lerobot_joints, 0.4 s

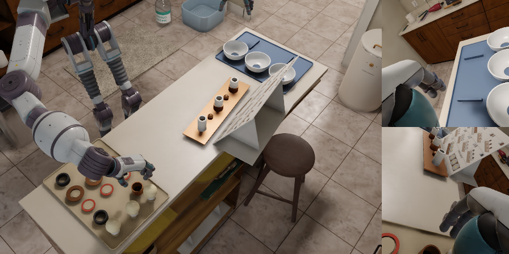R joints 96 38 -70 54 110 -79 -73, 870 -293 98, -1 0 -100, 11 99 0, 55, tips 21 20 153, 34 95 155, 9 96 155. L joints 116 119 -93 137 56 -76 67, 382 612 194, 0 0 -100, -70 -71 0, 119, tips 22 14 152, 34 -130 153, 9 -130 155. Torso joints 490. Camera 1557 -551 1267, -50 38 -78, 60 80 0
{"right_j1.pos": 96.2, "right_j2.pos": 38.1, "right_j3.pos": -70.0, "right_j4.pos": 53.9, "right_j5.pos": 109.6, "right_j6.pos": -79.3, "right_j7.pos": -72.8, "right_grip.pos": 46, "right_thumb_x.pos": 21.4, "right_thumb_y.pos": 20.3, "right_thumb_z.pos": 153.3, "right_index_x.pos": 33.8, "right_index_y.pos": 95.4, "right_index_z.pos": 155.0, "right_middle_x.pos": 8.9, "right_middle_y.pos": 95.8, "right_middle_z.pos": 154.6, "left_j1.pos": 116.4, "left_j2.pos": 119.5, "left_j3.pos": -93.0, "left_j4.pos": 137.2, "left_j5.pos": 55.7, "left_j6.pos": -75.9, "left_j7.pos": 66.7, "left_grip.pos": 100, "left_thumb_x.pos": 21.9, "left_thumb_y.pos": 13.5, "left_thumb_z.pos": 151.6, "left_index_x.pos": 33.9, "left_index_y.pos": -130.1, "left_index_z.pos": 153.4, "left_middle_x.pos": 8.7, "left_middle_y.pos": -129.8, "left_middle_z.pos": 154.8, "t1.pos": 489.7}

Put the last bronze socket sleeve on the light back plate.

{"right_j1.pos": 94.9, "right_j2.pos": 37.8, "right_j3.pos": -69.8, "right_j4.pos": 53.4, "right_j5.pos": 109.1, "right_j6.pos": -78.4, "right_j7.pos": -73.6, "right_grip.pos": 46, "right_thumb_x.pos": 21.5, "right_thumb_y.pos": 20.3, "right_thumb_z.pos": 153.3, "right_index_x.pos": 33.9, "right_index_y.pos": 95.2, "right_index_z.pos": 155.0, "right_middle_x.pos": 8.8, "right_middle_y.pos": 96.2, "right_middle_z.pos": 154.5, "left_j1.pos": 116.4, "left_j2.pos": 119.4, "left_j3.pos": -93.0, "left_j4.pos": 137.1, "left_j5.pos": 55.7, "left_j6.pos": -76.0, "left_j7.pos": 66.7, "left_grip.pos": 100, "left_thumb_x.pos": 21.8, "left_thumb_y.pos": 13.6, "left_thumb_z.pos": 151.5, "left_index_x.pos": 33.1, "left_index_y.pos": -129.6, "left_index_z.pos": 153.3, "left_middle_x.pos": 8.7, "left_middle_y.pos": -129.9, "left_middle_z.pos": 154.8, "t1.pos": 489.7}
